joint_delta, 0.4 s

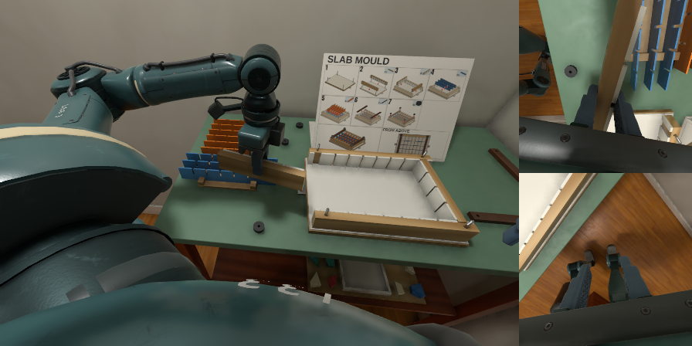R joints 100 40 -86 106 -80 98 -112, 428 -146 210, 0 0 -100, 0 -100 0, 41. L joints 74 68 -68 124 89 -100 -16, 365 280 141, 0 0 -100, 94 33 0, 22. Torso joints 415. Base. Head 40 46. Camera 91 52 484, 53 45 -72, 64 -77 0

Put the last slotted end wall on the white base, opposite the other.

R500500500500501500500500 L536353467373471485172478 B500500500
